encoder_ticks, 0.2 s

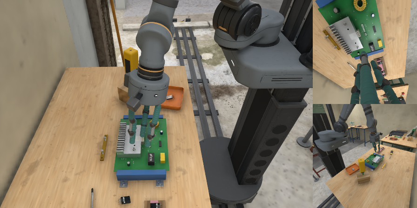R joints -40 6 28 132 43 9 57, 457 322 132, 15 22 -96, -92 -33 -22, 36. Torso joints 809. Base. Camera 418 735 657, -1 -73 -69, -100 2 0
1595,2116,2367,3546,2532,2155,2696,36,809,0,0,2048

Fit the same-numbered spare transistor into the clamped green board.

1473,2244,2424,3422,2233,2229,3075,36,809,0,0,2048
